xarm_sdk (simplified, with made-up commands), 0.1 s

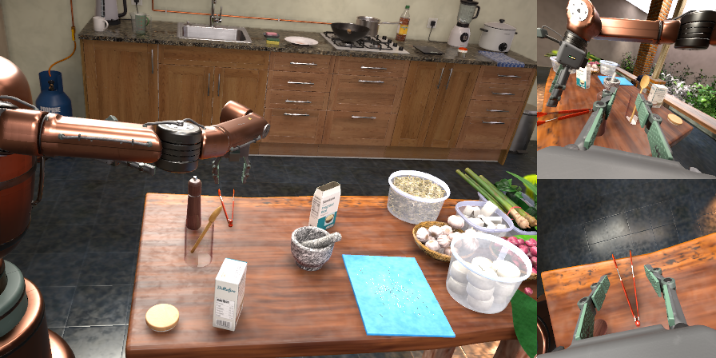R 771 -183 105, 21 27 -94, 86 -51 4, 77. L 501 -166 211, 42 -90 -7, -91 -42 -4, 44. Camera -106 -1293 873, 61 64 -47, 76 -64 10
right.set_servo_cartesian([771.2, -182.7, 105.0, 177.6, -19.8, 59.9])
right.set_gripper_position(477)
left.set_servo_cartesian([501.1, -166.1, 211.2, -146.8, -85.3, -98.1])
left.set_gripper_position(268)

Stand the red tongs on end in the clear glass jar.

right.set_servo_cartesian([771.9, -180.8, 99.8, 177.9, -20.6, 59.2])
left.set_servo_cartesian([500.9, -166.2, 211.4, -146.2, -85.3, -98.7])
